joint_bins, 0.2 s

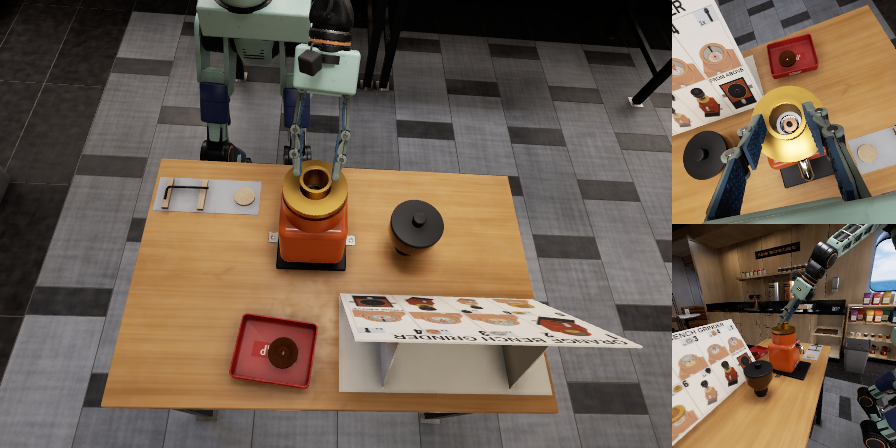R joints 12 24 49 107 -64 42 79, 591 193 270, 59 -5 -81, -8 -100 0, 51. Torso joints 316. Base. Camera 1004 183 850, -46 6 -89, -1 100 8

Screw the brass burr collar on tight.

130 120 130 137 131 124 129 31 128 128 128 128
